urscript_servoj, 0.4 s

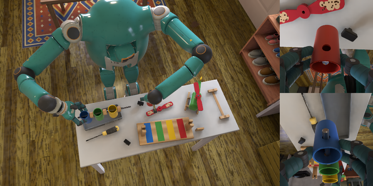R joints 49 66 -13 105 101 -97 -137, 441 -256 217, 0 48 -88, -100 1 0, 36, tips 0 -27 145, 12 27 146, -12 26 146. L joints 106 47 -99 99 -63 81 -30, 375 121 119, -39 11 -92, -9 -99 -8, 38, tips 0 27 145, 12 -28 146, -12 -27 146. Torso joints 466. Base. Camera 853 -122 1238, -42 15 -90, 23 97 6
servoj([0.8498, 1.1577, -0.2354, 1.8316, 1.7555, -1.6866, -2.3842]) # right
rq_move(182) # right
set_thumb([0.000, -0.027, 0.145]) # right
set_index([0.012, 0.027, 0.146]) # right
set_middle([-0.012, 0.026, 0.146]) # right
servoj([1.8422, 0.8267, -1.7317, 1.7238, -1.0985, 1.4139, -0.5175]) # left
rq_move(179) # left
set_thumb([0.000, 0.027, 0.145]) # left
set_index([0.012, -0.028, 0.146]) # left
set_middle([-0.012, -0.027, 0.146]) # left
set_torso([0.466])
set_base([0.000, 0.000, 0.0000])

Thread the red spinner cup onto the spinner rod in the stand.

servoj([0.8464, 1.1569, -0.2326, 1.8295, 1.7593, -1.6847, -2.3869]) # right
rq_move(212) # right
set_thumb([0.000, 0.008, 0.129]) # right
set_index([0.012, 0.001, 0.139]) # right
set_middle([-0.012, -0.003, 0.134]) # right
servoj([1.9246, 0.9481, -1.7313, 1.8072, -1.0358, 1.1865, 0.0238]) # left
rq_move(209) # left
set_thumb([0.000, 0.006, 0.137]) # left
set_index([0.012, -0.011, 0.142]) # left
set_middle([-0.012, -0.011, 0.142]) # left
set_base([0.000, 0.000, -0.0001])
